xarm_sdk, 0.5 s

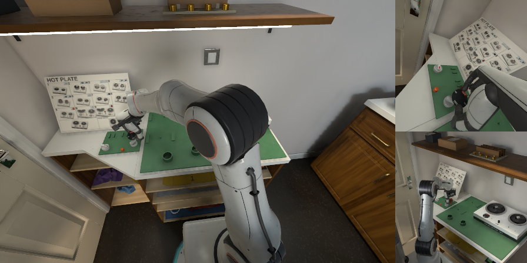R 585 410 56, 2 1 -100, 71 71 2, 28, tips 23 34 155, 24 101 157, 9 64 90, -15 61 80, -32 60 72. Base. Head -7 46. Camera 21 148 631, 69 -8 -72, -12 -99 0
arm.set_servo_cartesian([585.4, 410.1, 56.3, 179.0, 0.3, 134.9])
arm.set_gripper_position(172)
arm.move_thumb(23.5, 33.7, 155.2)
arm.move_index(23.5, 101.2, 156.5)
arm.move_middle(9.0, 64.1, 89.6)
arm.move_ring(-14.7, 60.9, 79.8)
arm.move_little(-31.7, 59.7, 72.3)
base.move(0.0, 0.0, 0.0)
head.move(-6.9, 45.8)

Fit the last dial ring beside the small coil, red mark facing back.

arm.set_servo_cartesian([592.9, 288.5, 73.1, 179.3, 0.4, 130.6])
arm.set_gripper_position(79)
arm.move_thumb(24.3, 43.8, 152.2)
arm.move_index(25.3, 91.3, 153.4)
arm.move_middle(9.0, 64.1, 89.5)
arm.move_ring(-15.0, 61.2, 79.6)
arm.move_little(-30.9, 59.4, 72.7)
base.move(0.0, 0.1, 0.0)
